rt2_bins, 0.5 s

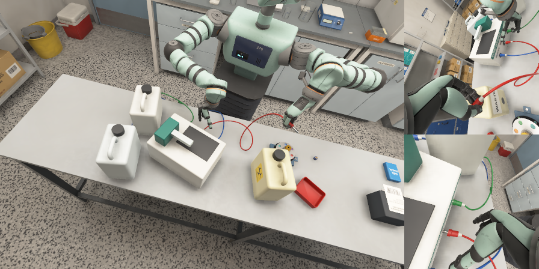R 524 -40 99, 37 38 -85, -49 -69 -53, 61, tips 13 -10 103, 13 89 104, 5 37 66. L 494 266 282, -3 25 -97, -87 47 14, 10, tips 13 -27 104, 21 -49 106, 6 -50 105. Base. Camera 1042 106 853, -51 -15 -85, -43 89 11

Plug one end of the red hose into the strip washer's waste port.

0 122 128 133 137 124 102 147 128 143 129 128 113 129 128 128 127 128 128 128 128 128 128 255 128 128 128 128 128 128 128 128 128 128 128 128
